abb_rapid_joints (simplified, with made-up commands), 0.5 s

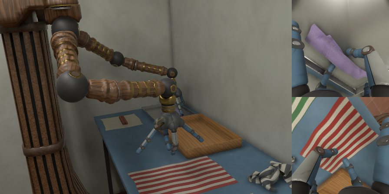R joints 95 69 -112 116 62 -81 -64, 462 -507 148, 0 0 -100, -1 100 0, 28, tips 0 -24 179, 146 0 158, 0 23 179, -146 0 157. L joints 40 57 -85 52 60 -73 16, 786 382 25, 0 0 -100, -100 -2 0, 60, tips 0 40 179, 146 0 158, 0 -40 178, -146 0 157. Torso joints 513. Base. Camera 98 -1669 725, 22 94 -26, 97 -25 -8
T_ROB_R: MoveAbsJ [95.5,69.3,-111.8,115.8,61.6,-80.5,-63.7], v10, fine, tool0;
T_ROB_R: g_MoveTo 27.9;
T_ROB_R: Set_thumb [0.0,-24.2,179.2];
T_ROB_R: Set_index [145.7,-0.1,157.9];
T_ROB_R: Set_middle [-0.3,23.4,178.7];
T_ROB_R: Set_ring [-146.0,0.0,157.5];
T_ROB_L: MoveAbsJ [39.7,56.6,-85.0,51.7,60.0,-73.2,16.5], v10, fine, tool0;
T_ROB_L: g_MoveTo 60.3;
T_ROB_L: Set_thumb [0.0,40.0,178.7];
T_ROB_L: Set_index [145.5,0.0,158.1];
T_ROB_L: Set_middle [-0.3,-39.9,178.5];
T_ROB_L: Set_ring [-146.0,0.0,157.4];
Set_torso [513.0];
Set_base [0.0,0.0,0.0];

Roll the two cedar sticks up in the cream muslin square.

T_ROB_R: g_MoveTo 27.7;
T_ROB_R: Set_thumb [0.0,-24.7,179.0];
T_ROB_R: Set_index [146.0,-0.1,157.6];
T_ROB_R: Set_middle [-0.3,23.3,178.7];
T_ROB_R: Set_ring [-146.1,0.0,157.4];
T_ROB_L: MoveAbsJ [41.1,57.1,-84.9,54.9,59.6,-75.2,17.6], v30, fine, tool0;
T_ROB_L: g_MoveTo 60.9;
T_ROB_L: Set_thumb [0.0,39.8,178.6];
T_ROB_L: Set_index [146.2,0.0,157.4];
T_ROB_L: Set_middle [-0.3,-39.8,178.2];
T_ROB_L: Set_ring [-146.1,0.0,157.3];
